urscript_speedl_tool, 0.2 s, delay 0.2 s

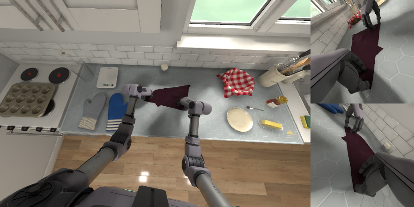R 213 784 277, -1 100 2, -61 -2 79, 32, tips 15 22 124, 23 70 125, 5 69 125, -13 69 122, -33 70 109. L -63 784 354, 2 100 1, -92 2 -38, 32, tips 14 -22 124, 22 -68 125, 5 -70 125, -13 -70 122, -33 -70 109. Base. Camera 798, 0 93 36, 100 0 0

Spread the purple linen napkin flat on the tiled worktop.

speedl(in_tool([0.008, 0.011, 0.000, 0.00, 0.00, 0.00]), a=5) # right
rq_move(201) # right
set_thumb([0.001, 0.005, 0.000]) # right
set_index([-0.002, -0.016, 0.000]) # right
set_middle([0.000, -0.015, 0.000]) # right
set_ring([0.001, -0.016, 0.000]) # right
set_little([0.003, -0.016, 0.000]) # right
speedl(in_tool([0.006, -0.010, 0.000, 0.00, 0.00, 0.00]), a=5) # left
rq_move(202) # left
set_thumb([0.001, -0.008, 0.000]) # left
set_index([-0.001, 0.009, 0.000]) # left
set_middle([0.000, 0.016, 0.000]) # left
set_ring([0.001, 0.016, 0.000]) # left
set_little([0.003, 0.016, 0.000]) # left
set_base([0.000, 0.000, 0.00])
